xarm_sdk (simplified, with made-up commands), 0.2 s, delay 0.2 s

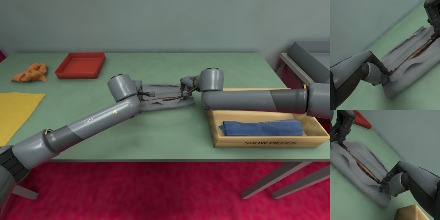R 649 -91 44, 12 5 -99, 93 33 14, 0, tips 16 36 125, 24 50 125, 6 49 126, -13 47 121. L 624 117 46, 13 -1 -99, -99 -2 -13, 0, tips 16 -37 125, 24 -51 125, 6 -50 125, -13 -48 121. Base. Head 0 49. Camera 128 0 534, 66 0 -75, 0 -100 0
right.set_servo_cartesian([648.8, -90.6, 43.7, 172.2, -0.5, 109.6])
right.set_gripper_position(0)
right.move_thumb(16.5, 36.1, 124.7)
right.move_index(23.7, 49.8, 124.7)
right.move_middle(5.6, 49.2, 125.5)
right.move_ring(-12.6, 47.2, 121.3)
left.set_servo_cartesian([623.5, 117.1, 45.7, -172.3, -0.8, -88.7])
left.set_gripper_position(0)
left.move_thumb(15.8, -37.3, 125.0)
left.move_index(23.8, -50.7, 125.0)
left.move_middle(5.6, -49.8, 125.5)
left.move_ring(-12.6, -47.5, 121.2)
base.move(0.0, 0.0, 0.0)
head.move(0.1, 48.7)

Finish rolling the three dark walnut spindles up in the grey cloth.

right.set_servo_cartesian([655.3, -90.3, 45.1, 172.4, -0.1, 108.7])
right.move_thumb(18.4, 51.2, 120.0)
right.move_index(22.8, 42.4, 122.2)
right.move_middle(5.6, 45.2, 123.2)
right.move_ring(-12.1, 47.1, 121.3)
left.set_servo_cartesian([630.3, 120.1, 45.4, -172.4, -0.8, -87.4])
left.move_thumb(18.0, -53.2, 120.2)
left.move_index(22.8, -42.4, 121.9)
left.move_middle(5.6, -46.2, 123.6)
left.move_ring(-13.1, -47.4, 121.2)
head.move(0.2, 48.6)
